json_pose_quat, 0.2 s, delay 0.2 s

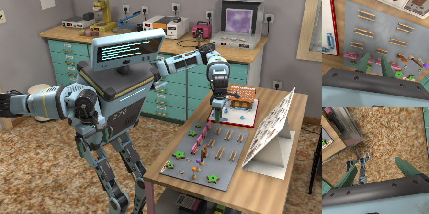R 328 -375 261, 0 0 -100, 0 -100 0, 110. L 506 265 151, 1 1 -100, 32 -95 -1, 34. Base. Camera 1237 -962 1012, -59 64 -49, 75 66 -4
{"right": {"position": [0.328, -0.375, 0.261], "rotation": [0.001, 1.000, 0.000, 0.000], "gripper": 0.110}, "left": {"position": [0.506, 0.265, 0.151], "rotation": [0.003, -0.987, -0.162, -0.003], "gripper": 0.034}, "base": [0.000, 0.000, 0.000]}

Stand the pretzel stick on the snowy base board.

{"right": {"rotation": [0.000, 1.000, 0.000, 0.000]}, "left": {"position": [0.527, 0.166, 0.145], "rotation": [0.001, -0.988, -0.155, -0.003]}}
